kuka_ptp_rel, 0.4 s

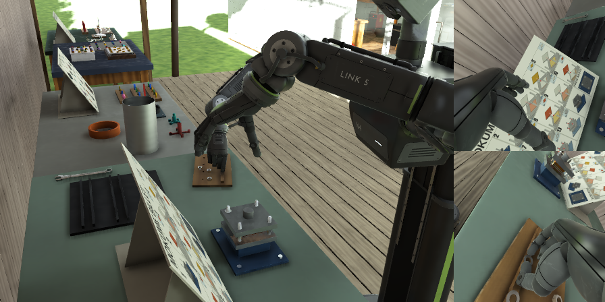R joints 97 57 -122 97 130 -43 -69, 484 -218 13, 0 0 -100, 12 99 0, 5, tips 14 26 90, 15 50 91, 6 36 58, -9 35 51, -18 34 46. L joints 131 61 -110 99 100 -67 18, 538 271 312, 0 0 -100, -94 34 0, 81, tips 13 10 103, 18 -89 104, 3 -90 105, -11 -90 102, -24 -88 86. Torso joints 690. Base. Camera 641 927 619, -13 -90 -42, -99 15 0

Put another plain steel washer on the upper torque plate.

R: PTP_REL {A1 3.75, A2 -1.27, A3 0.92, A4 2.46, A5 -1.29, A6 -1.61, A7 5.65}
R: GRIP(1.8)
L: PTP_REL {A1 0.00, A2 0.05, A3 0.00, A4 0.02, A5 0.00, A6 0.00, A7 -0.03}
